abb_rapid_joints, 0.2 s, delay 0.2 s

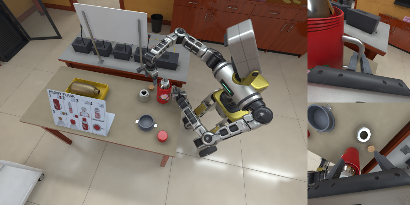R joints 114 58 -112 92 102 -88 15, 465 -335 245, -1 0 -100, 27 -96 0, 90. L joints 51 0 -91 86 -93 21 -38, 271 -278 110, -17 -92 -34, -98 18 0, 12. Torso joints 364. Base. Camera 724 345 1089, -21 -49 -85, -93 36 2
T_ROB_R: MoveAbsJ [113.8,58.4,-112.4,92.1,102.3,-88.3,15.1], vmax, fine, tool0;
T_ROB_R: g_MoveTo 90.4;
T_ROB_L: MoveAbsJ [50.9,-0.4,-91.1,85.9,-93.4,20.8,-38.3], vmax, fine, tool0;
T_ROB_L: g_MoveTo 11.7;
Set_torso [364.2];
Set_base [0.0,0.0,0.0];

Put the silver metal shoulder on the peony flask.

T_ROB_R: MoveAbsJ [106.8,55.3,-112.3,83.2,100.5,-83.1,-34.5], vmax, fine, tool0;
T_ROB_L: MoveAbsJ [50.9,-0.4,-91.1,85.9,-93.3,20.8,-38.4], vmax, fine, tool0;
T_ROB_L: g_MoveTo 0.0;
